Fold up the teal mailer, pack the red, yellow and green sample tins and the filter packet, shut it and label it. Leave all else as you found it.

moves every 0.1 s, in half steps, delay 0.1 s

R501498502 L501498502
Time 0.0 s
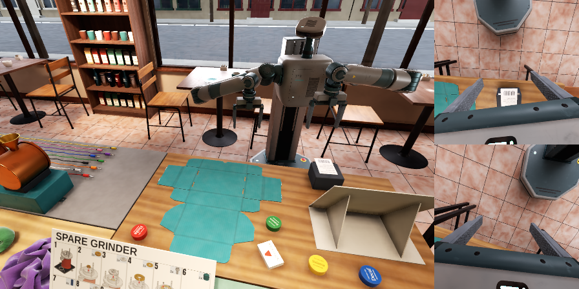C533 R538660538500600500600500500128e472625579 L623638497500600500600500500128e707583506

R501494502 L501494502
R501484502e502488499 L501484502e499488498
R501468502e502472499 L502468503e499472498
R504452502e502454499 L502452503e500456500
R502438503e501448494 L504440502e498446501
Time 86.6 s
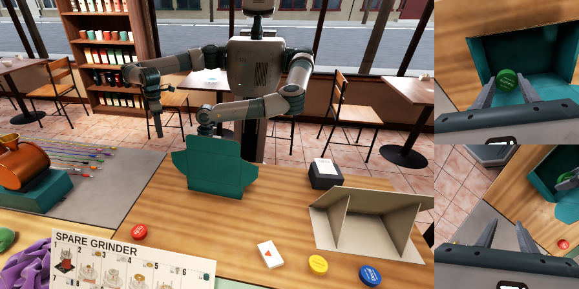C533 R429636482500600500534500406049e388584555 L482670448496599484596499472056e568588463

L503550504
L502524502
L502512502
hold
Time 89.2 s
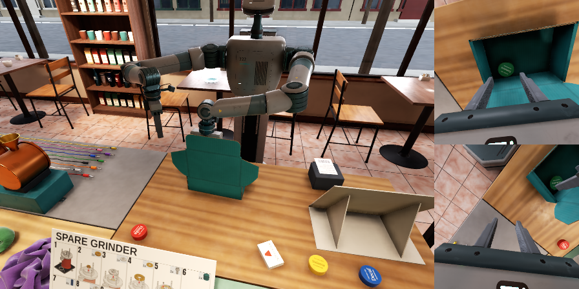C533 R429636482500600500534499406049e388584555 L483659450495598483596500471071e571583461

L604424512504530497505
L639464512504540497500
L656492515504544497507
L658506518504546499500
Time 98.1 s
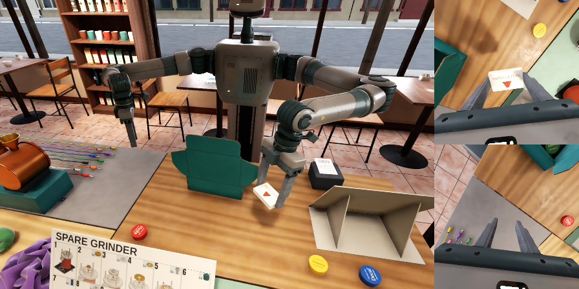C533 R405636464500600500526500403049e370584541 L535627379485599492547500412084e620565426

L484354573502482499500
L484378596502480499500
L487410622502478499500
L490448645501474498500e508452514
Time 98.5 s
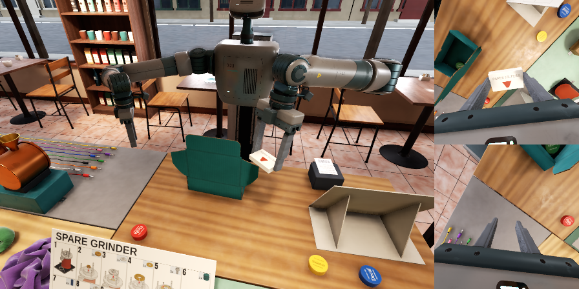C533 R405636464500600500526500403049e370584541 L532602391486599491556500417084e620551428

L494476658502474499500e506460513
L493492664502474499500e501464510
L494498666504474499500e494464508
L491500665504472499500
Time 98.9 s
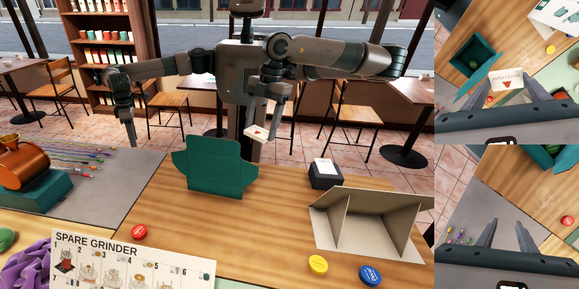C533 R405636464500600500526500403049e370584541 L530596417489599488569499427084e621543430

L483500663504468499500
L458502651502458501500
L423504628501446502500
L407532596501442502500
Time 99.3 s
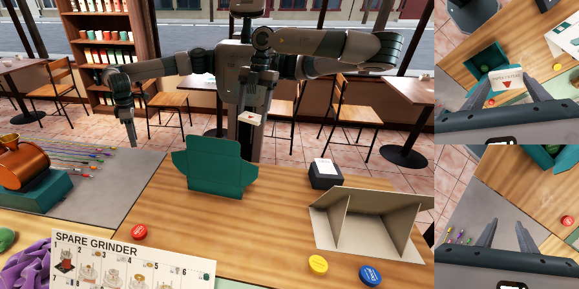C533 R405636464500600500526500403049e370584541 L527596444491599486581499442084e614534431

L410574563501450502500e356488492
L438616537501466502500
L470644519501482502500
L492658509
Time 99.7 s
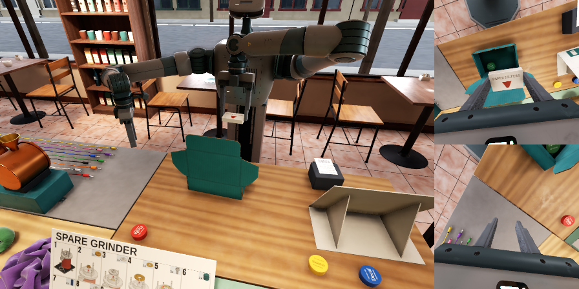C533 R404636464500600500526500403049e370584540 L511606457496599483595498469084e590530430

L501662504
L503662503
L501660504
L503660503e476620480
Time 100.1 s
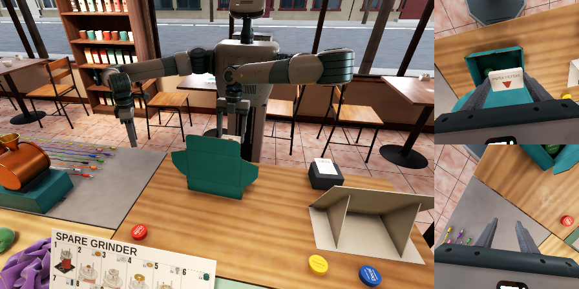C533 R405636464500600500526500403049e370584540 L510634458496599484596499472084e582547424

L503660503e479620485
L503660503499500502500e481624491
L503660503e487626498
L503638503e490610503
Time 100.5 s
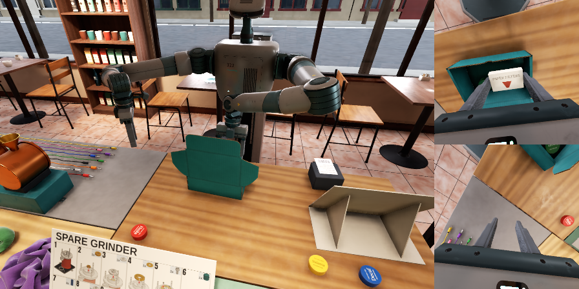C533 R405636464500600499526499403049e370584541 L510662458496599484596499472084e577568421

L502598501e497576503
L502556501
L502528499
L502514501
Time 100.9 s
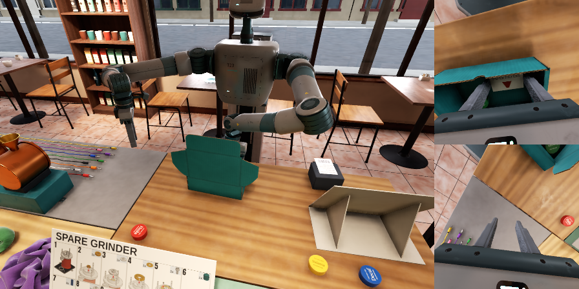C533 R405636464500600500526500403049e370584541 L510682458495598483596500472084e576583422

hold
hold
hold
L502500501500500500514
